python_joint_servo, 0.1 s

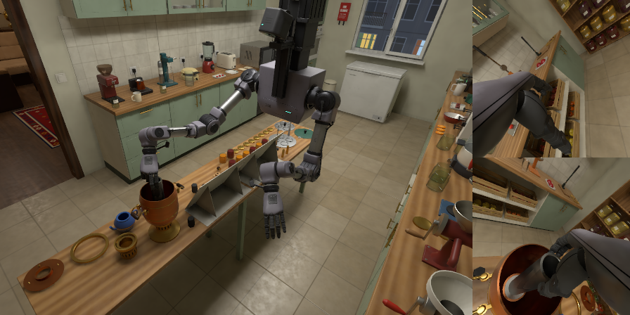R joints 52 8 53 34 -83 -53, 694 -262 338, 1 -1 -100, 63 77 0, 54, tips 15 11 124, 24 80 126, 5 81 125, -11 40 66, -27 38 60. L joints 14 5 112 153 88 -158, 540 286 319, 4 25 -97, -83 -53 -17, 96, tips 15 12 123, 26 -105 124, 5 -106 125, -16 -106 122, -40 -102 103. Torso joints 610. Base. Camera 1188 607 1117, -65 -52 -55, -64 77 4
right.servo_j([0.916, 0.132, 0.925, 0.602, -1.449, -0.931])
right.gripper.move(0.054)
right.move_thumb(0.015, 0.011, 0.124)
right.move_index(0.024, 0.080, 0.126)
right.move_middle(0.005, 0.081, 0.125)
right.move_ring(-0.011, 0.040, 0.066)
right.move_little(-0.027, 0.038, 0.060)
left.servo_j([0.238, 0.092, 1.951, 2.674, 1.542, -2.759])
left.gripper.move(0.096)
left.move_thumb(0.015, 0.012, 0.123)
left.move_index(0.026, -0.105, 0.124)
left.move_middle(0.005, -0.106, 0.125)
left.move_ring(-0.016, -0.106, 0.122)
left.move_little(-0.040, -0.102, 0.103)
torso.move(0.610)
base.move(0.000, 0.000, 0.000)

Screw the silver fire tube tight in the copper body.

right.servo_j([0.934, 0.134, 0.894, 0.614, -1.460, -0.958])
right.gripper.move(0.053)
right.move_index(0.023, 0.078, 0.126)
right.move_middle(0.005, 0.078, 0.125)
right.move_ring(-0.011, 0.040, 0.065)
right.move_little(-0.027, 0.037, 0.060)
